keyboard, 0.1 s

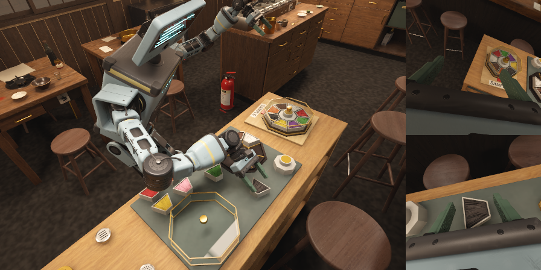R 194 774 546, 57 63 -52, -67 0 -74, 76. L 339 474 1360, 70 57 -42, -51 -1 -86, 110. Base. Camera 855, -3 68 73, 100 4 0

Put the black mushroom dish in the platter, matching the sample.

R> f3
